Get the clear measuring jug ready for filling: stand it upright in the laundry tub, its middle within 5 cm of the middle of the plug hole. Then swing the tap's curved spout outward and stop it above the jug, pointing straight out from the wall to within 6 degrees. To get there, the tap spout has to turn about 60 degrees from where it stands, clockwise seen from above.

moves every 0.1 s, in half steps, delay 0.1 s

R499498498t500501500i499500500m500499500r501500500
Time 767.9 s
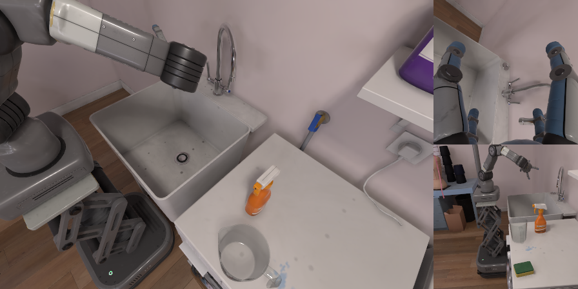C552 R466575373467541585591490540126t500427623i572500623m500572623r428500623e420533327

R500500494501504498500t500512500i488500500m500488500r512500500
R503504484499510496500
R506512466496520493500t500511499i489500499m500489499r511500499
R512522447493532489500t500507499i490500499m500490499r510500499
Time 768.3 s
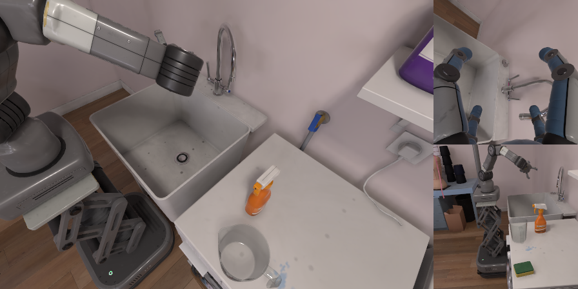C552 R467576371473542586593489535110t500438624i562500624m500562624r438500624e419532326

R518528432491542487500t500506500i489500500m500489500r511500500
R521532423488548486500t500505500i488500500m500488500r512500500
R522534419483550487500t500505500i488500500m500488500r512500500
R522536421483552487500t500506500i488500500m500488500r512500500
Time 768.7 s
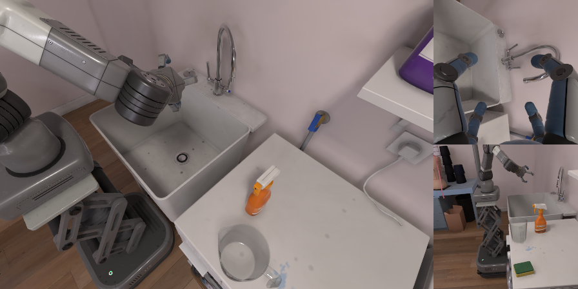C552 R474584353511551585598480500089t500446623i548500623m500548623r452500623e408526320

R524536420483552488500t500508500i488500500m500488500r512500500
R524536420480552492500t500509500i495500500m500495500r505500500
R524538420478552496500t500509500i495500500m500495500r505500500
R527538418480552498500t500509500i497500500m500497500r503500500
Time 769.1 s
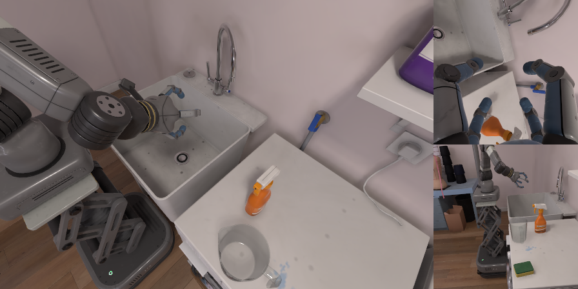C552 R480593335545560566589471465070t500455623i539500623m500539623r461500623e401522318

R527538418479552500500t500503500i493500499m500493499r507500499
R527538418479552502500t500514497i477500493m500477493r523500493
R529538419480552504500t500505500i493500499m500493499r507500499
R531538418481554509500t500516497i483500495m500483495r517500495
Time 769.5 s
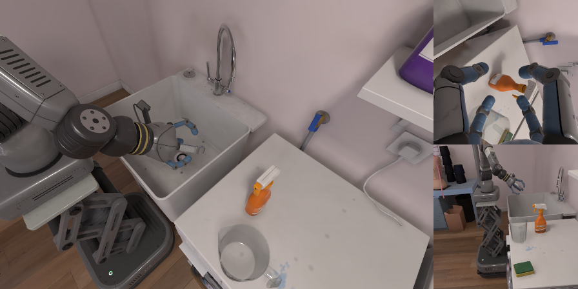C552 R487602316564569534570465438044t500467622i524500620m500524620r476500620e400522318

R533538418482552511500t500498501i512500503m500512503r488500503
R532538422484550512500
R529534431486544510500
R524524447489534507500i507500501m500507501r493500501
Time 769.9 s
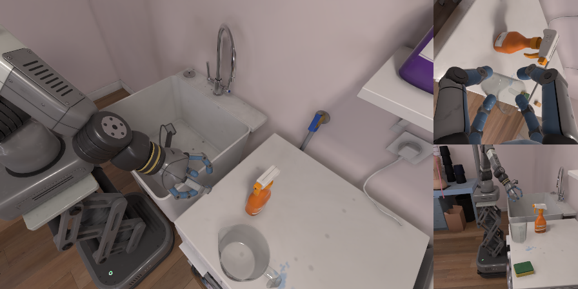C552 R493611298564577501547462420054t500466623i533500623m500533623r467500623e407525316

R520516462494526505500
R515514471496520505500
R512512474496518505500
R509510476497516503500
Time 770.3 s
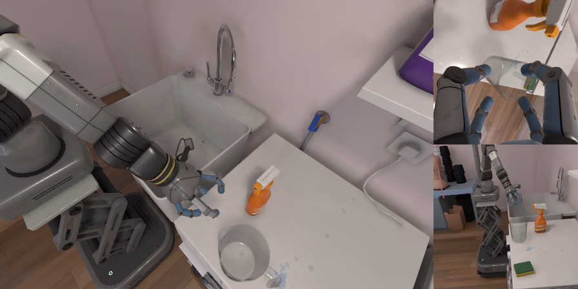C552 R497615291560579488535461415057t500465623i536500623m500536623r464500623e412529316

R509512476498516506500
R511512472498516506500
R512516468498518506500
R514516467498522508500
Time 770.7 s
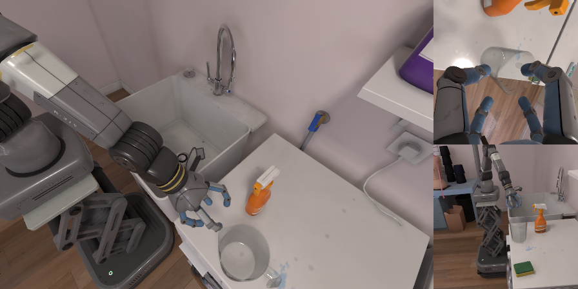C552 R500618285554582480526461412058t500465623i536500623m500536623r464500623e416532314

R514514469498520506500
R509510476499516504500
R505506485499510504500
R500500494
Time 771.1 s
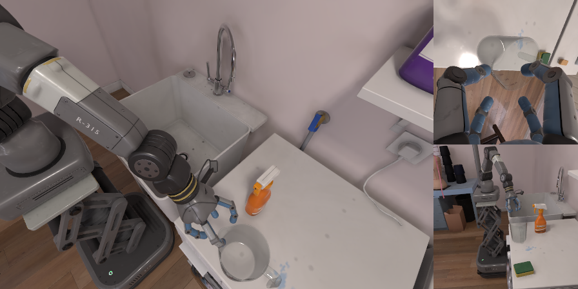C552 R502621279548583473517461410058t500465623i536500623m500536623r464500623e420536313

hold
hold
R498498499
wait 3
R498496499
hold
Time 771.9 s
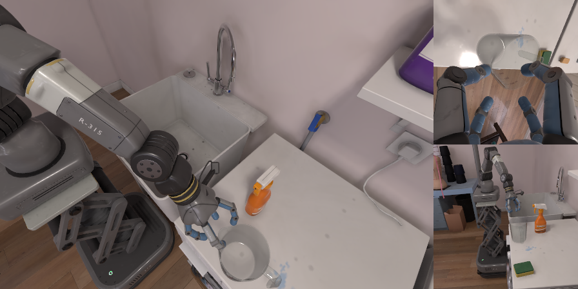C552 R502621279548584473517461410058t500465623i536500623m500536623r464500623e421536313

hold
R498500499
R500508500501504498500
R504518499501506498500
R509538498500508500500
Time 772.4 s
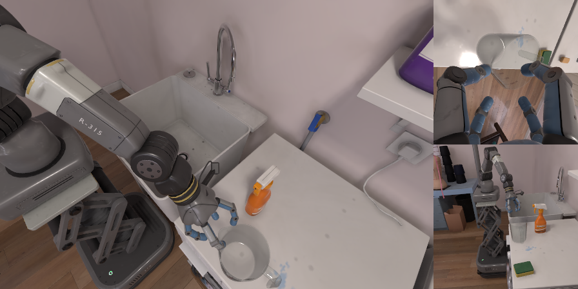C552 R502622279548583472515461409058t500465623i536500623m500536623r464500623e422538313

R513554498500510500500
R514556496500508500500
R511552493t500505500i495500500m500495500r505500500
R503542497t500511500i488500500m500488500r512500500
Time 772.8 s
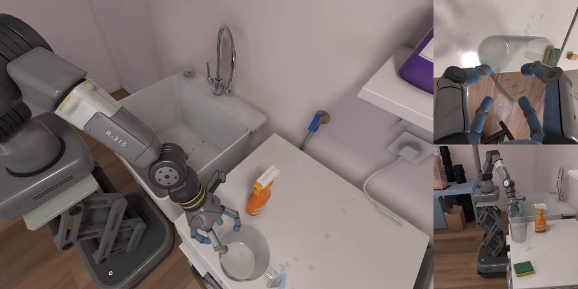C552 R505634278545584469510461408057t500465623i536500623m500536623r464500623e428546312

R495532503t500511500
R488516507t500511500i488500500m500488500r512500500
R484504510t500503500i496500499m500496499r504500499
R487498509t500508497i488500495m500488495r512500495
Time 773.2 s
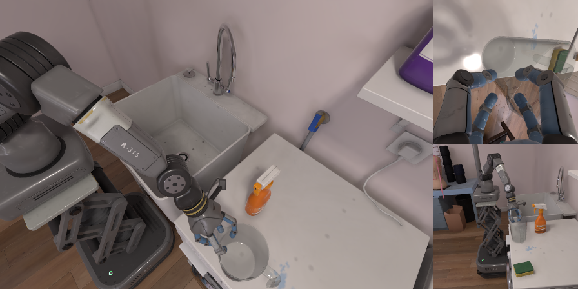C552 R504640279546583469510461409033t500477623i524500623m500524623r476500623e429547312

Rt500514494i480500491m500480491r520500491
Rt500513495i482500493m500482493r517500493
Rt500507497i491500497m500491497r508500497
Rt500506497i499500501m500498500r508500497
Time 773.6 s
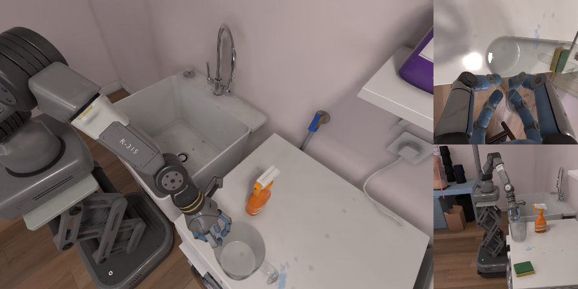C552 R503640280545584469510461408012t500484621i508500617m500510617r487500619e429546312

Rt500509497m500497500r510500496
Rt500509496i500499501m499496499
Ri498499500m499495498r511499495
Rt500510496i496499499m499494498r512499494
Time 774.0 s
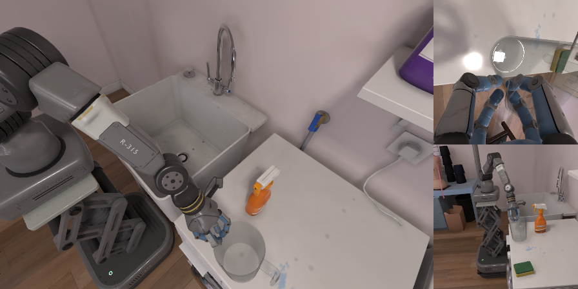C552 R503640280545584469510461408012t500485621i509500618m500510619r487500620e429546312

Ri496499499m499495498r512499494
Ri497499499m498494498r512499494
Rt500511495i497499499m498494497r513499493
Ri496498499m498493497r513498493
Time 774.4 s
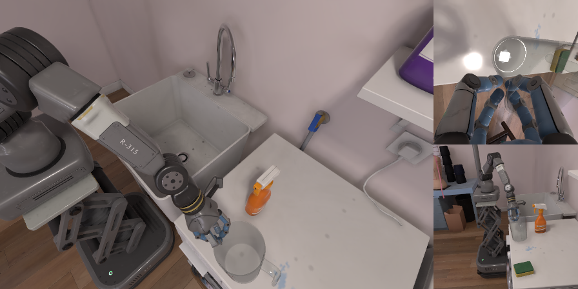C552 R503640280545584469510461408011t500485622i508500619m500510619r488500620e429546312

Ri496498499m498493497r513498493
Ri496498499m497493497r513498493
Rt499511494i497498498m497493497r514498493
R501494498t499511494i497498499m497493497r514498493
Rt499512493i496498498m497492496r514498492
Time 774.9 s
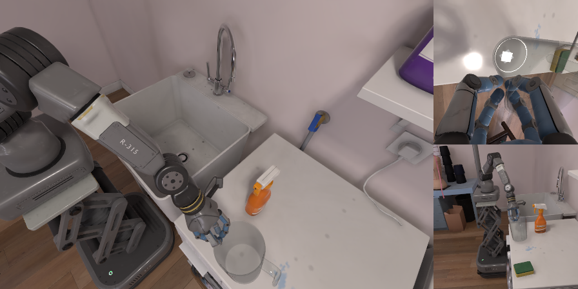C552 R503640280545584469510461408010t500486622i508500619m500509620r488500620e429546312

Rt499512494i497498499m497492496r514498492
Ri497497498m497493496r515498491
Rt499512493i497497498m496493496r515498491
Rt499512493i497497498m496493496r515498491
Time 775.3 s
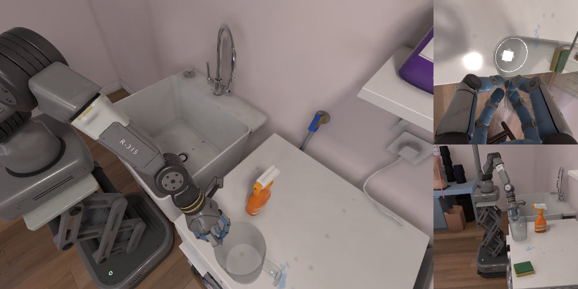C552 R503640279545584469510461408010t500486622i508500619m500509620r488500621e429546312

R498494499t499512493i498497499m496493496r515497491
R496490499t499512493i498497500m496493497r515497491
R494482500t499512493i498497500m496493497r516497491
R493472502t499513493i498497500m496494497r516497491
R491462503t499513493i498497499m496493496r516497490
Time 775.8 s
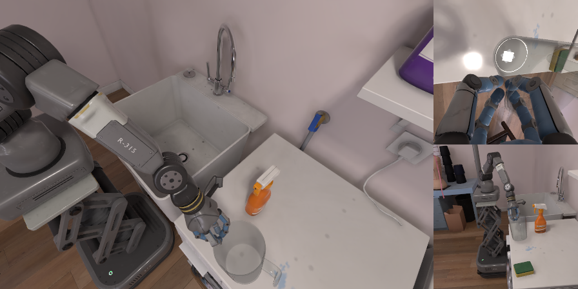C552 R503637280545584469510461408010t500486622i508500620m500509620r488500621e428544312

R486450504t499514492i495497497m496491495r518497489
R486452504t499516491i493497496m495489494r520497487
R489464503t499517490i491497495m495487492r522497485
R494478500t499517490i492497496m495487492r522497485
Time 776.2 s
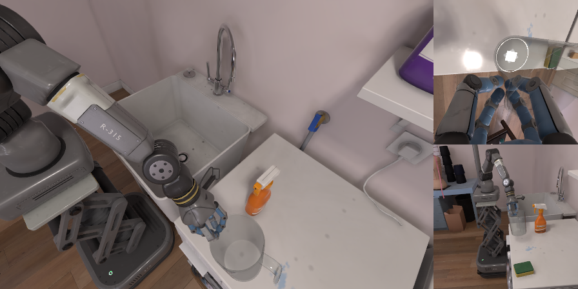C552 R500629281545584469510461408009t500487622i507500619m500509620r489500621e423538314

Rt499517489i493497496m495487492r522497485
Rt499517489i494496496m495487492r522497484
Rt499517489i495496497m495488492r522497484
Rt499517489i495496497m494488492r522497484
R493494502t499517489i495496497m494488492r522497484
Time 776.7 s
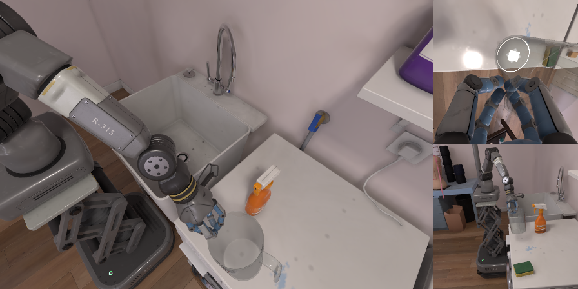C552 R500627281545584469510461408008t500487622i506500619m500509620r489500620e422538314

R483492509t499517489i495496498m494488493r522497484
R466488523500496500500t499517489i496496498m494488493r523497484
R447482538501492502500t499517489i496496498m494488493r523497483
R431476550503490505500t499517489i496496498m494488493r523497483
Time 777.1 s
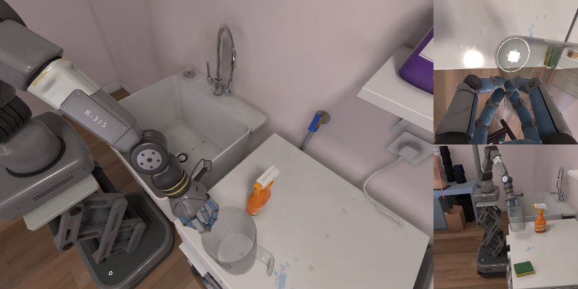C552 R494626284545584470512461409008t500487622i507500619m500509620r489500620e420535315

R421476562503486505500t499517489i496496498m494488493r522497484
R418478571502482507500t499517489i496496498m494488493r523497484
R420478576502478507500t499517489i496496498m493489493r523497483
R426482580503474509500t498517488i497496498m493489493r523497483
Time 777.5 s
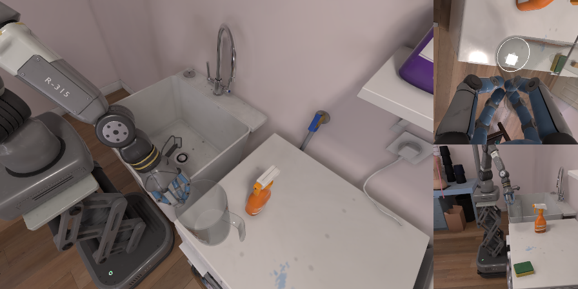C552 R476621301545587478526464411008t500487622i507500619m500509620r489500620e403523323

R429488583503470509500t498517488i497496498m493489493r523497483
R435494585502468509500t498517489i497496498m493489493r523497483
R442498587501464511500t498517489i497496498m493489493r523497483
R449504587501462511500t498517489i498496499m493489493r523496483
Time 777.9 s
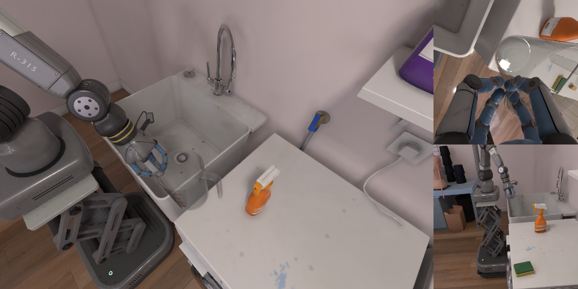C552 R461619319542590490550467420008t500487621i507500619m500509620r489500620e391518328

R456510583502462509500t498517489i498496499m493489494r522496484
R463516581502462509500t498517489i498496499m493489494r523496483
R470520579502462509500t498517489i498496499m493489494r523496483
R474526578500462508500t498517489i498496500m492489494r523496483
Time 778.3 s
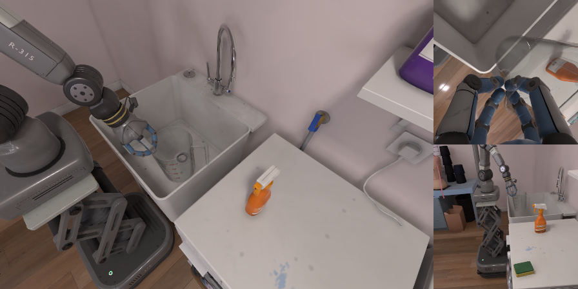C552 R453623337537593501572472437008t500487621i507500619m500509620r489500620e388518331

R476532578500462508500t498517489i498495500m492489494r523496483
R478538579500462506500t498517488i498495499m492489493r523496482
R482546580498462506500t498518489i498495499m492489494r524496482
R486554581498462506500t498517489i498495499m492489494r524496482
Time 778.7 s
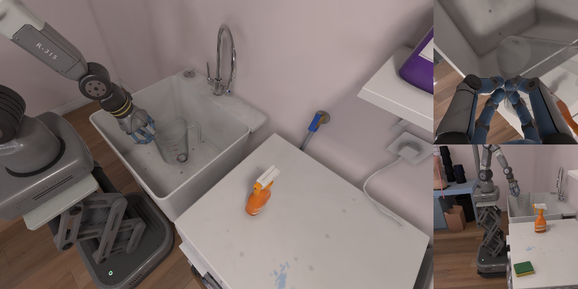C552 R448630352531595508587475457008t500487621i507500620m500509620r489500620e393519334

R489564584498464506500t498517489i498495499m492489494r523496483
R492572583499466504500t498517488i499495499m492489493r523496482
R495578580499470504500t498517488i499495499m492489493r523496482
R496584574499476502500t498517489i499495500m492489494r524496482
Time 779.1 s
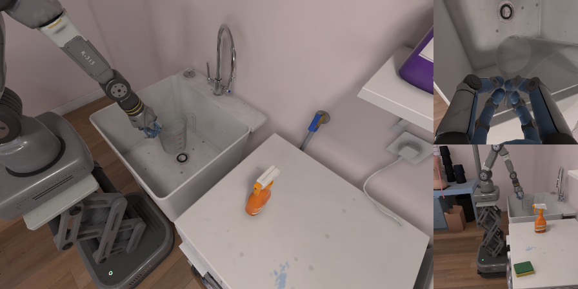C552 R447647372523596514596479485008t500488621i507500619m500509620r489500620e410530350

R498588570500480500500t498517489i499495500m492489494r523496483
R499590565501484498500t498517489i499495500m492489494r523496483
R502592557501486498500t498517489i498495499m492489493r523496482
R503594551502488499500t498517489i498495499m492489493r523496482
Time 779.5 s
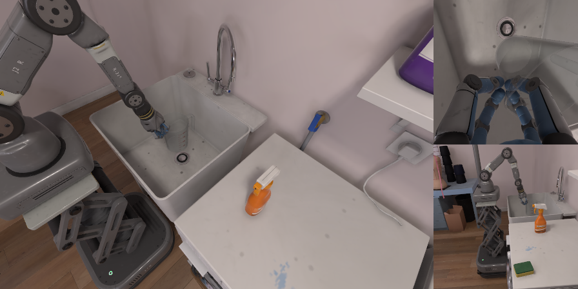C552 R447667387521596516598479497008t500488621i507500620m500509620r489500620e419547365

R504598547502490499500t498517489i499495499m492489493r523496482
R506600542502492499500t498517490i499495500m492489494r523496483
R506602535502494499500t498517489i499495500m492489494r523496483
R506602529502494499500t498517489i499495500m492489494r523496483
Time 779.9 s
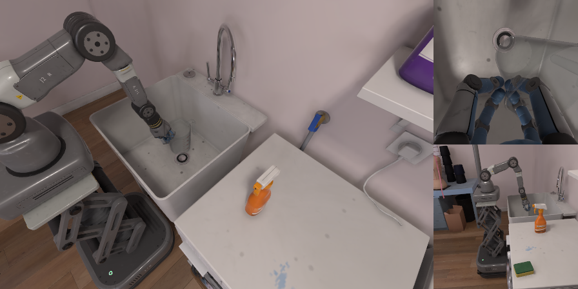C552 R448689396520596518598479503008t500488621i507500620m500509620r489500620e424569374

R504602522t498517489i499495500m492489494r523496483
R504590514500498500500t498517488i499495499m492489493r523496482
R502570507t498517489i499495500m492489494r523496482
R499548502t498517489i499495500m492489494r523496483
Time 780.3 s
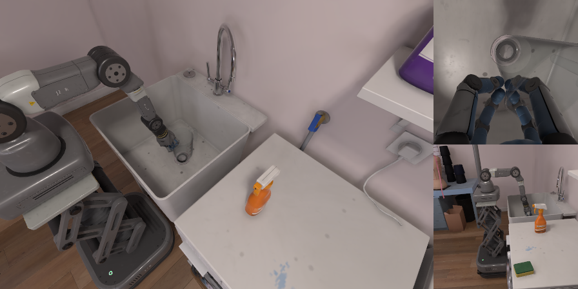C552 R449709400519596518598479506008t500488621i507500620m500509620r489500620e424589377

R500532500t498517490i499495500m492489494r523496483
R501518498t498517489i499495499m492489493r523496482
Rt498517489i499495499m492489494r523496482
Rt498517488i499495499m492489493r524496481
